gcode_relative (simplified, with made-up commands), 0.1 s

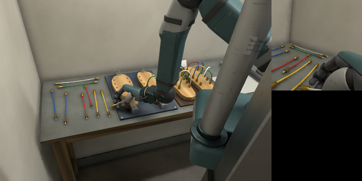R 190 499 22, -22 56 -80, 74 63 23, 11, tips 15 34 124, 22 61 126, 4 60 125. Base. Camera -436 279 612, 77 18 -61, 27 -96 6

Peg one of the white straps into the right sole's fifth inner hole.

G91 G1 X0.0 Y0.0 Z0.0 A0.0 B0.0 C0.0 S3.6
M100 (thumb) 1.0 1.5 0.0
M100 (index) -0.1 -2.2 -0.9
M100 (middle) -0.1 -1.3 -0.5
